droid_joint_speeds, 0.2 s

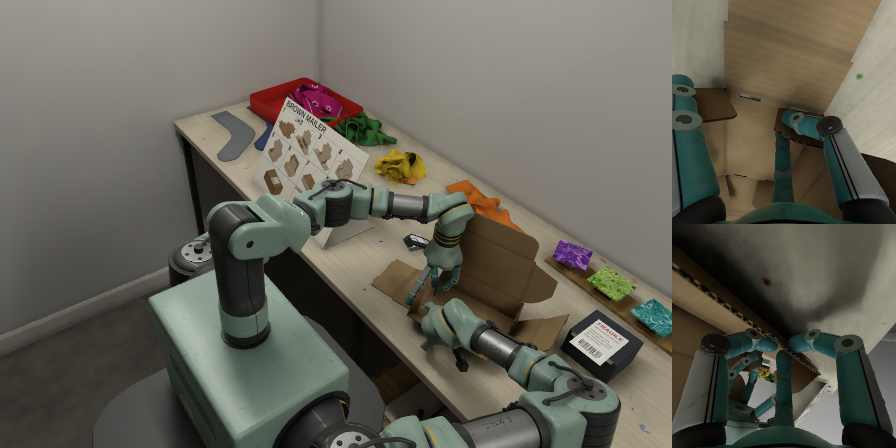R joints 86 23 -107 110 -147 57 134, 534 37 30, 40 45 -80, -72 70 3, 10, tips 0 -16 133, 12 7 134, -8 5 133. L joints 83 18 -86 61 -129 107 69, 627 132 38, -3 -2 -100, 49 87 -3, 62, tips 0 6 145, 85 -56 137, -7 -6 146. Torso joints 330. Base. Camera -149 -433 984, 48 61 -63, 80 -60 3

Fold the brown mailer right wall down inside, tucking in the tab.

[0.00, 0.00, 0.00, 0.00, 0.00, 0.00, 0.00, 0.97, 0.000, 0.011, 0.002, 0.000, 0.000, 0.000, 0.014, -0.008, 0.000, 0.00, 0.00, 0.00, 0.00, 0.00, 0.00, 0.00, 0.67, 0.000, 0.000, 0.000, 0.000, 0.000, 0.000, 0.000, 0.000, 0.000, 0.000, 0.000, 0.000, 0.00]
